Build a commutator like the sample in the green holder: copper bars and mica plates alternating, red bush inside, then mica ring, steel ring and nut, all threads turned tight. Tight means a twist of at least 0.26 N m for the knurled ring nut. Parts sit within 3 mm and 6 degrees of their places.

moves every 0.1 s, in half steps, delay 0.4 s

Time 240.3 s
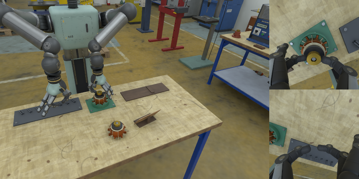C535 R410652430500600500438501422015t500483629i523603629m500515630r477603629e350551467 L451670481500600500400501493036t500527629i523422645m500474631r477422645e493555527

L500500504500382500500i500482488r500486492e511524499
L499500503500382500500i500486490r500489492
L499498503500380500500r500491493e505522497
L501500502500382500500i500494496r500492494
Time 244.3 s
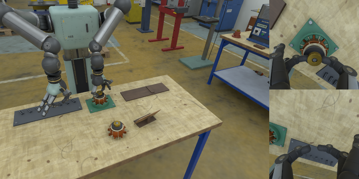C535 R410652430500600500438501422015t500483629i523603629m500515630r477603629e350551467 L451671481501600500439500421031t500526629i523416643m500478631r477422645e481544526

L497498504499612498500i500503501e499504498
L497498504499608498500t500496499i500501500m500507498e510512497
L497500504500604500500t500499500i500499500m500502500e525526497
L500500504500584500500t500501500m500500499e523522498
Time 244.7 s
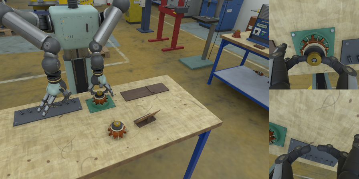C535 R410652430500600500438501422015t500483629i523603629m500515630r477603629e350551467 L451671481500600500400500495031t500525628i523420644m500477631r477422645e481544526

L500498504500546500500t500502500m500500499
L500500504500514500500
L499500503500502500500t500502500m500500499
Lt500504500m500498500
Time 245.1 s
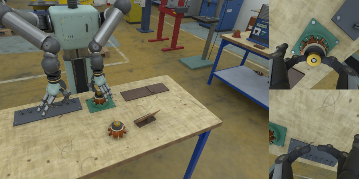C535 R410652430500600500438501422015t500483629i523603629m500515630r477603629e350551467 L451671481500600500423500564032t500525629i523420644m500476631r477422645e484546527

Lt500503500m500498500
L501498502500488500500t500502500m500498500
L501498502500454500500
L502498504500418500500i500496498r500495498e539542499
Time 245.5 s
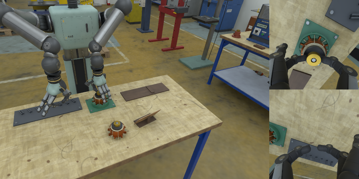C535 R410652430500600500438501422015t500483629i523603629m500515630r477603629e350551467 L451671481500600500428500569036t500527629i523420644m500474631r477422645e484547526

L502498504498394501500i500488493r500486492
L504500503500386500500i500483489r500483491
L501498502500382500500i500485490r500484490
L499498503500382500500i500489492r500489492
